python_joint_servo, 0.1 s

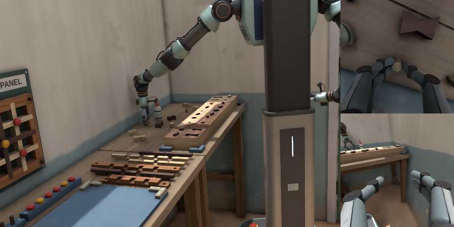R joints -32 24 87 129 -50 -36, 335 -213 75, 65 73 -21, 75 -67 0, 58, tips 0 -38 146, 12 37 147, -12 37 147. L joints 7 50 46 55 -69 -38, 349 670 28, 1 0 -100, -100 6 -1, 16, tips 0 18 146, 12 -15 147, -12 -14 147. Torso joints 863. Base. Camera -1608 460 534, 97 3 -23, 1 -100 -9
right.servo_j([-0.562, 0.413, 1.519, 2.248, -0.879, -0.621])
right.gripper.move(0.058)
right.move_thumb(0.000, -0.038, 0.146)
right.move_index(0.012, 0.037, 0.147)
right.move_middle(-0.012, 0.037, 0.147)
left.servo_j([0.114, 0.877, 0.808, 0.960, -1.199, -0.667])
left.gripper.move(0.016)
left.move_thumb(0.000, 0.018, 0.146)
left.move_index(0.012, -0.015, 0.147)
left.move_middle(-0.012, -0.014, 0.147)
torso.move(0.863)
base.move(0.000, 0.000, 0.000)

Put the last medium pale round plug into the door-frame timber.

right.servo_j([-0.562, 0.413, 1.518, 2.249, -0.879, -0.622])
left.servo_j([0.021, 0.910, 0.984, 0.991, -1.239, -0.542])
left.gripper.move(0.000)
left.move_thumb(0.000, 0.010, 0.143)
left.move_index(0.012, -0.011, 0.145)
left.move_middle(-0.012, -0.010, 0.145)
